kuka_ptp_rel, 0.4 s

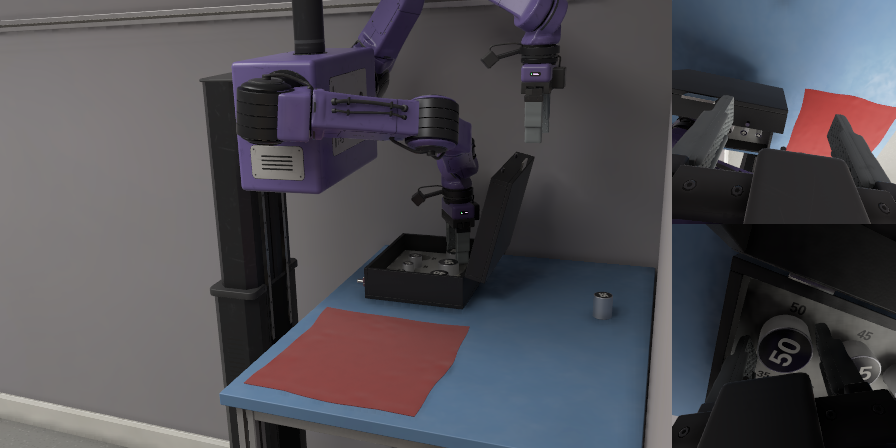R joints 84 -22 65 77 67 78 -131, 301 193 50, 0 0 -100, 49 -87 0, 59. L joints 150 -8 34 83 12 -81 60, 492 2 364, 0 0 -100, 0 -100 0, 94. Torso joints 818. Base. Camera 667 -1396 608, -37 89 -28, 93 37 -5

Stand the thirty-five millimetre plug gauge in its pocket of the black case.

R: PTP_REL {A1 2.24, A2 1.79, A3 1.46, A4 3.22, A5 0.31, A6 1.07, A7 1.39}
R: GRIP(58.3)
